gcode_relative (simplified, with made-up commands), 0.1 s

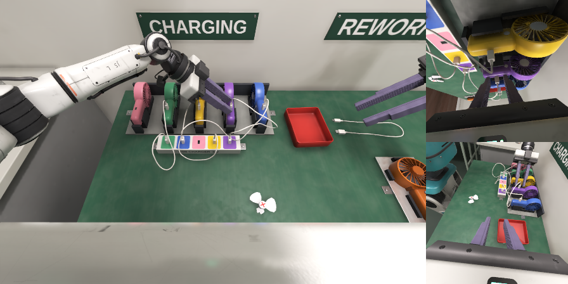R 429 -366 197, 0 70 -71, 100 0 -1, 38. L 552 -45 97, 0 -70 -71, 100 0 0, 38. Base. Head 0 58. Camera 139 0 530, 53 0 -85, 0 -100 0

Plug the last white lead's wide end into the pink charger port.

T1 G91 G1 X1.0 Y-1.0 Z-0.9 A0.0 B-1.5 C1.5 S37.8
T2 G91 G1 X0.2 Y5.9 Z6.2
